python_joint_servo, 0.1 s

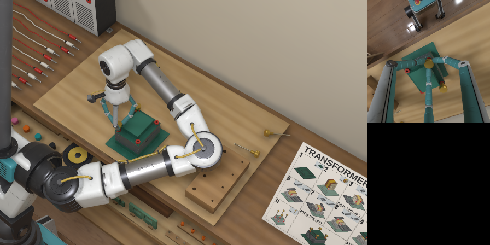R joints 120 44 -80 119 -70 103 -136, 422 -107 925, -1 0 -100, 83 56 -1, 20, tips 0 -16 199, 15 8 199, -13 8 199. Torso joints 164. Base. Camera -334 -824 2343, 51 31 -80, 60 -80 6
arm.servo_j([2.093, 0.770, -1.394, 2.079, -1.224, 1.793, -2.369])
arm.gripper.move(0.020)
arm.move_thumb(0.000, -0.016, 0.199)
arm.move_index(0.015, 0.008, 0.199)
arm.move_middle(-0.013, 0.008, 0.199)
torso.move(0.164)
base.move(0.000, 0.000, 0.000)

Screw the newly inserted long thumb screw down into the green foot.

arm.servo_j([2.160, 0.784, -1.466, 2.083, -1.203, 1.744, -1.753])
arm.gripper.move(0.005)
arm.move_thumb(0.000, -0.003, 0.195)
arm.move_index(-0.002, 0.000, 0.193)
arm.move_middle(0.001, 0.000, 0.194)
